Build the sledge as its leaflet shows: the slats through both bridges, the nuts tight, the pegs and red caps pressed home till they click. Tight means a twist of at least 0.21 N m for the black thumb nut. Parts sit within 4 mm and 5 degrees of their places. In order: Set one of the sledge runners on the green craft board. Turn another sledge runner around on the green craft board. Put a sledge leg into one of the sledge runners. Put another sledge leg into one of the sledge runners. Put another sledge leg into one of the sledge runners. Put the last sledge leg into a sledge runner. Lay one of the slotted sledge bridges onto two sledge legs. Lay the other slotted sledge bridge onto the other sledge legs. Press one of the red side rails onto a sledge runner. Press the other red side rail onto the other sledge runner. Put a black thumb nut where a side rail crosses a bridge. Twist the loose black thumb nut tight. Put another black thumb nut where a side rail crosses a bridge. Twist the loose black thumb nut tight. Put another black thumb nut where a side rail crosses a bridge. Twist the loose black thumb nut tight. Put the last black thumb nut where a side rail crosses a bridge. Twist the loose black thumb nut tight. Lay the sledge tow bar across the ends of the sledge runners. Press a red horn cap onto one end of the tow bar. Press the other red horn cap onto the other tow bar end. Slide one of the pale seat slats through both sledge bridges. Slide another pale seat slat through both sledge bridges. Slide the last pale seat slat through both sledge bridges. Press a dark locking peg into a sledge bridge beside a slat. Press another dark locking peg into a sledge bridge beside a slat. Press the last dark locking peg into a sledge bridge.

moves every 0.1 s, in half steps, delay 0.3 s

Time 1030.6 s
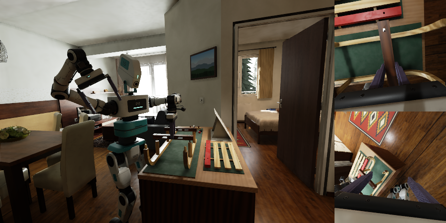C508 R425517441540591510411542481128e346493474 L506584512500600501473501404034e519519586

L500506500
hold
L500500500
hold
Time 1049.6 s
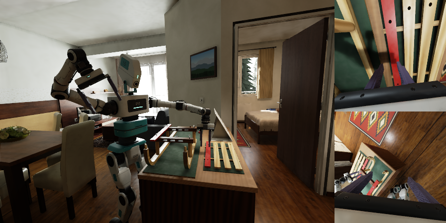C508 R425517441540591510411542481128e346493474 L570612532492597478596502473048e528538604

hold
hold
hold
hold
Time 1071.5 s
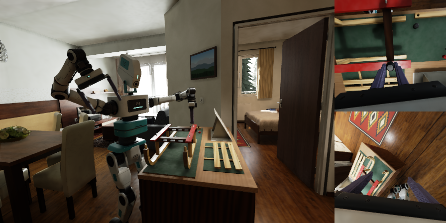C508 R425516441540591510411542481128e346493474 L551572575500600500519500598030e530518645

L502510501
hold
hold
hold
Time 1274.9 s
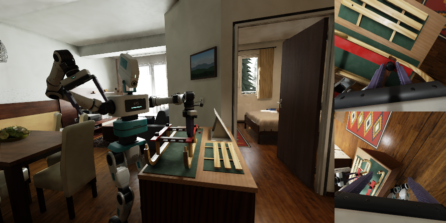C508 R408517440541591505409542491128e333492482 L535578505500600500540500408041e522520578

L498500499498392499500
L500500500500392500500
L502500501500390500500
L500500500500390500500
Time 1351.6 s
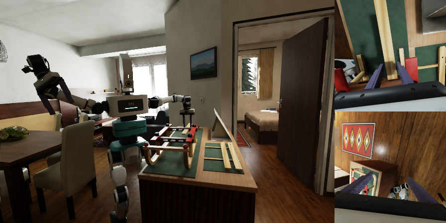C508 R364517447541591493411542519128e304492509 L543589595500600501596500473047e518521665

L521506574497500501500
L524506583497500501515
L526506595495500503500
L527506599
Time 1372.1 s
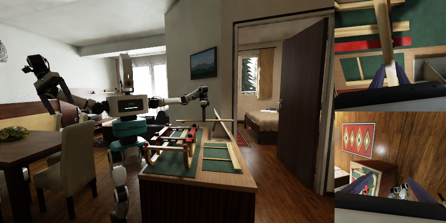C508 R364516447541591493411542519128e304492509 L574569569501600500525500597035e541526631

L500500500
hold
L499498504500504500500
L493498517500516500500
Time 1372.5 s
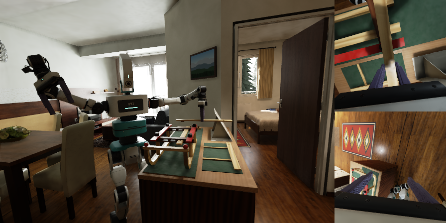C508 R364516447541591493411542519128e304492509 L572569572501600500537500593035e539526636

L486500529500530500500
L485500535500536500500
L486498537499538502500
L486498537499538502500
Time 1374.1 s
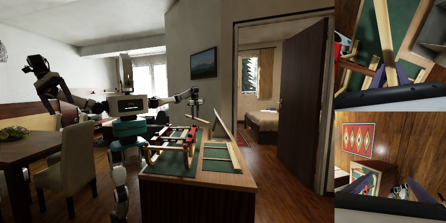C508 R364516447541591493411542519128e304492509 L561569600500600499598500519035e522523662

L485498535500538500500
L484500537500536500500
L486506537500536500500e462490526
L487522536502536501500e461480523
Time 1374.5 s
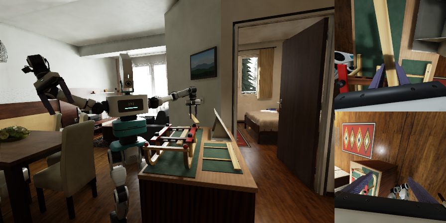C508 R364517447541591493411542519128e304492509 L558569607500600499600500493035e516518667

L485534533502536501500e464486520
L487536527500528500500
L492528518500518500500
L497516510500510500500
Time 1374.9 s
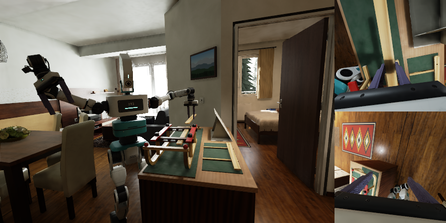C508 R364517447541591493411542519128e304492509 L555572615500600500594500465035e508515672

hold
hold
L500498500
B500500501
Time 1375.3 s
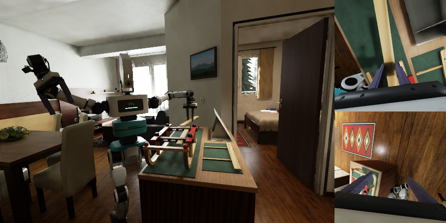C508 R364517447541591493411542519128e304492509 L553577618500600499589499454035e503515675

B500500511
B500500528
R502500501 L499500502 B500500544
R504500499 B500500553
L499500502 B500500553
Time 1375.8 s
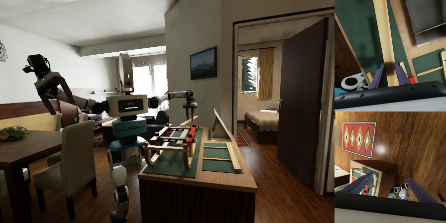C508 R369517445541591494410542516128e307492505 L552577624500600500590500457035e500515678

B500500545
B500500529
R498500499 L501498498
R496500501 L501498496
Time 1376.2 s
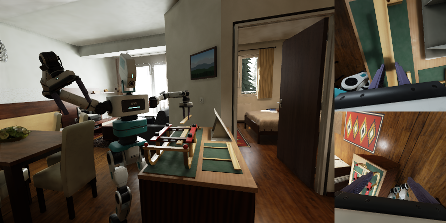C508 R390517441541591500409541503128e319492493 L546577644500600499596499470035e488515689

hold
hold
hold
L500524500
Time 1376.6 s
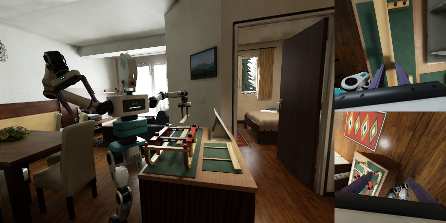C508 R394516441542591501409542500128e324492489 L544577648500600499596499474035e483515693

L501546498
L503548499
L503538499
L500522500
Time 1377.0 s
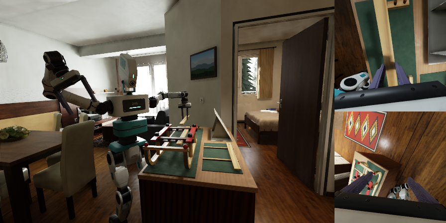C508 R394517441542591501409542500128e323492489 L544581648500600499596500474035e483515693

L498510499
hold
L500500500
hold
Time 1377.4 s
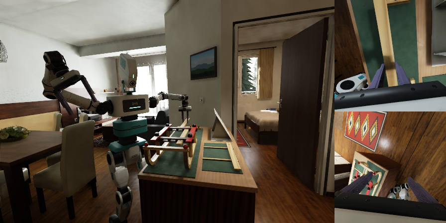C508 R394516441542591501409542500128e323492489 L544588648500600499596499473035e483515693

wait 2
L499500497
L497500495500502500500
L496500492
L495498490
L495498490
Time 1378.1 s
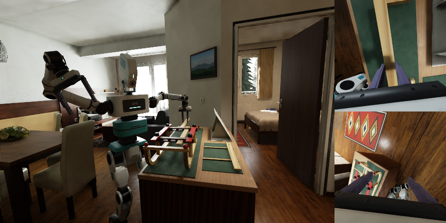C508 R394516441542591501409542500128e323492489 L544589648500600499596499474035e483515693

L495500490
L497500491
L497500489
L497498489
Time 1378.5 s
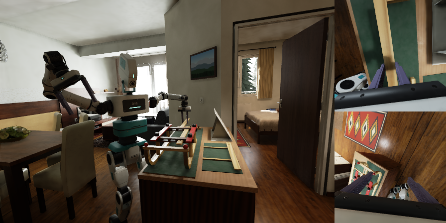C508 R394516441542591501409542500128e323492489 L543589646500600500596499473035e484515693

L497498491
L497500491
L497500489
L497498489e509508497
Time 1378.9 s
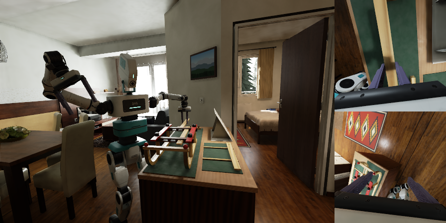C508 R394516441542591501409542500128e323492489 L542588643500600500596499473035e485515692

L497498491
L498500493
L499500496499502502500
hold
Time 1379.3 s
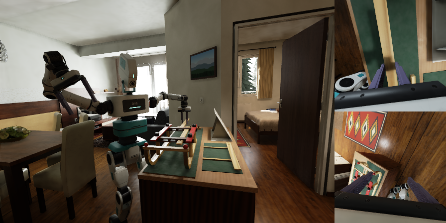C508 R394516441542591501409542500128e323492489 L542588641500600500596500473035e486516692

hold
hold
L495498484
L489498463500502500500
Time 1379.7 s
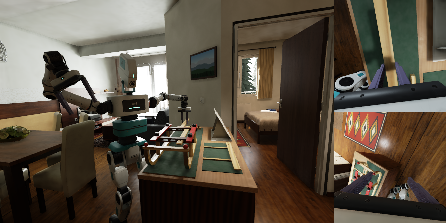C508 R394516441542591501409542500128e323492489 L542589640500600500596500473035e487516692

L482498444
L478500430
L478500424
L478500424
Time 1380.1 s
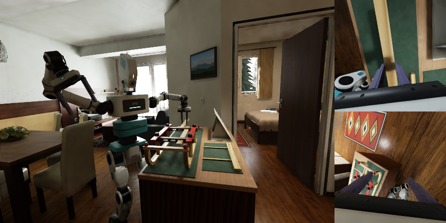C508 R394516441542591501409542500128e323492489 L541588636500600500596500473035e489516691

L476498423
L477498421
L476500423
L479500428
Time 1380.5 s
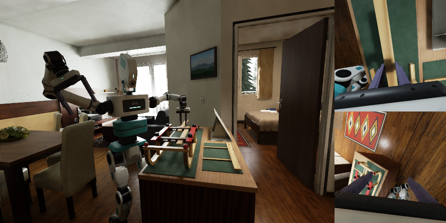C508 R394516441542591501409542500128e323492489 L536589620500600500596500473035e500518686

L483500442
L488498458
L492498479
hold
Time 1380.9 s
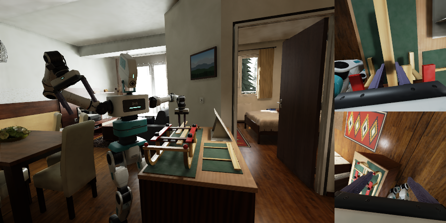C508 R395516441541591501409541500128e323492489 L531589603500600500596500473035e514522677

hold
L497500501500500500512
hold
hold
hold
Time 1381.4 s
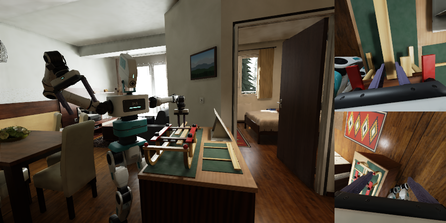C508 R395516441542591501409542500128e323492489 L530588598500600499596500473035e518524672

L503500505
L508500521
L512502542
L516504555e453488542
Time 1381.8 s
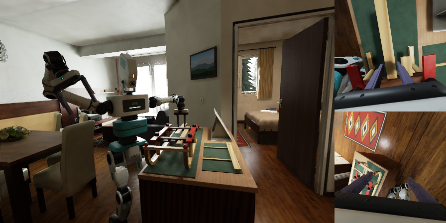C508 R394517441542591501409542500128e323492489 L529588598500600500596500473047e518523673

L518504562500500500506e446488544
L520504569497500501500e438484543
L521504578497500501515e432482541
L524506588496500501500e427484538
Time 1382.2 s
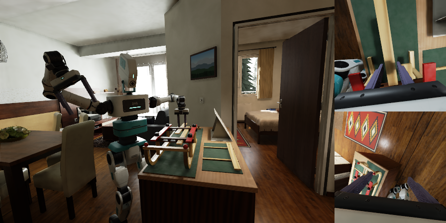C508 R394516441542591501409542500128e323492489 L532589606500600500596500473047e512521679

L526506596496500501500e424484534
L529506600497500501500e432490529
L528506597
L523506579
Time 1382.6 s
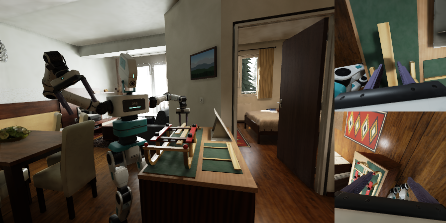C508 R394517441542591501409542500128e323492489 L537590626499600496596500473062e492517690

L516504555
L507502530
hold
hold
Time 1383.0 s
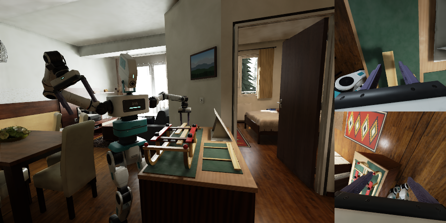C508 R394516441542591501409542500128e323492489 L543592645498600495596500473062e484515693

L501500498500500500460
L501500498500500500460
L500500500500500500460
L500500500
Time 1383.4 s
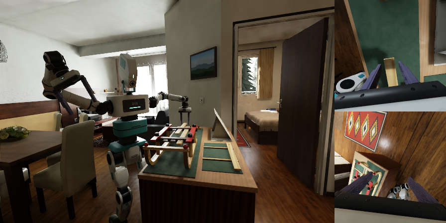C508 R394517441542591501409542500128e323492489 L543592647498600496596500473062e483515693

L500500500500500500460
L500500500500500500490
L500500500500500500490
L500500500500500500490
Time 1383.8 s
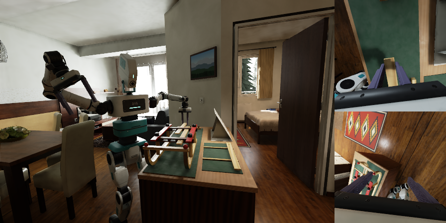C508 R394516441542591501409542500128e323492489 L543592647498600496596500473036e483515693

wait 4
L496492486503500499500
L492486472505500497500
L489486461505500497500
L486490451504500499500
L482496438e537510489
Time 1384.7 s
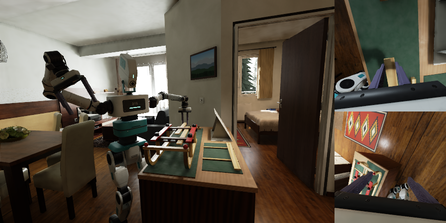C508 R394516441542591501409542500128e323492489 L543590644500600498596500473035e484515692

L479500428e542514486
L482500438
L487500454
L493500477
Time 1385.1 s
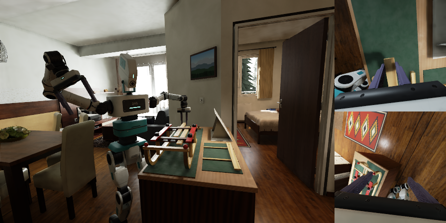C508 R394516441542591501409542500128e323492489 L539589631500600500596500473035e492516690

L498500493
hold
hold
L499500497
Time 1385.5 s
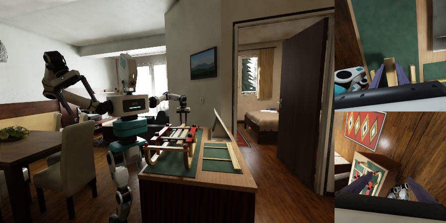C508 R394516441542591501409542500128e323492489 L537589625500600500596500473035e496517688

L498498493
L497498491
L497500489
L497500491497502501500
L497500491
L497500491
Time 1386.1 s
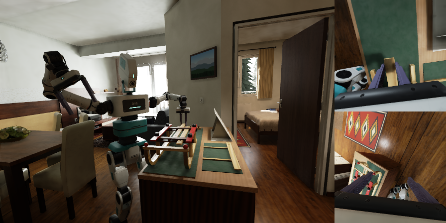C508 R394516441542591501409542500128e323492489 L537589623500600500596500473035e498517687

L497498491
L497498489
L495500488
L496500492
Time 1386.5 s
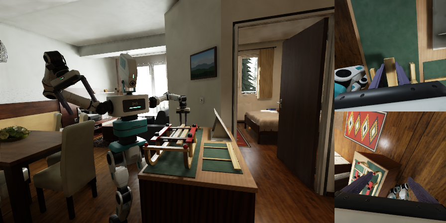C508 R394516441542591501409542500128e323492489 L536589622500600500596500473035e499517687

hold
hold
L495498484
L491498468
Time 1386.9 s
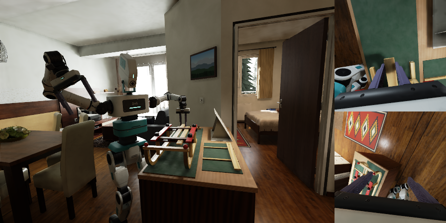C508 R394516441542591501409542500128e323492489 L536589620500600500596500473035e500517686

L486500453
L483500442
L482500438
L482500438
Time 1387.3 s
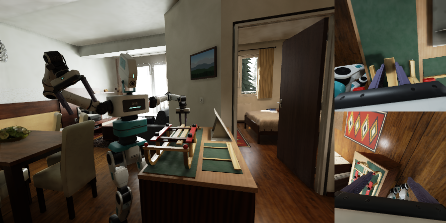C508 R394516441542591501409542500128e323492489 L535589616500600500596500473035e503518684

L484498451
L489498467
L493500483
hold
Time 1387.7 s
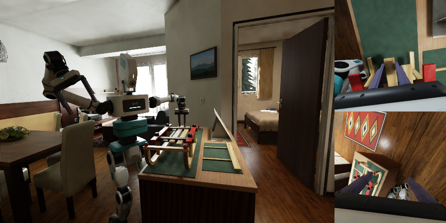C508 R394517441542591501409542500128e323492489 L531589602500600500596500473035e516522675

hold
L498498499
hold
L497498497
L497498495
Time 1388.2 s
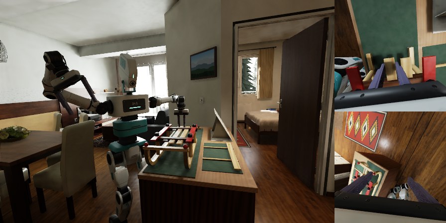C508 R395516441542591501409542500128e323492489 L530589599500600500596500473035e518523673

L496500492
L496500492
L497498495
L497498495
L496498492
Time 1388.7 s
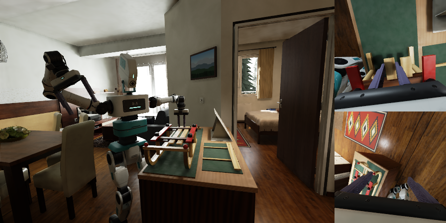C508 R394516441542591501409542500128e323492489 L530589598500600500596500473035e519524672

hold
L500500500
hold
hold
